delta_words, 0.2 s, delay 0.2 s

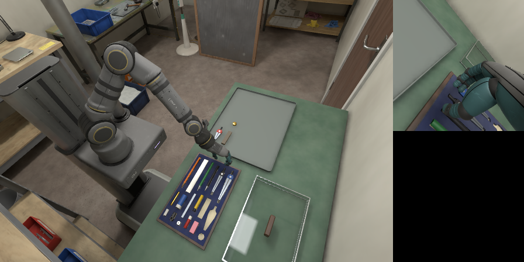R 25 741 416, 0 100 0, 88 0 -48, 34, tips 13 16 104, 18 63 105, 3 63 105. Base. Camera 799, -8 79 61, 99 11 0

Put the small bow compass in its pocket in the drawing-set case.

R right 3 away 107 tipaway 0 close 1t500500500i500500500m500500499
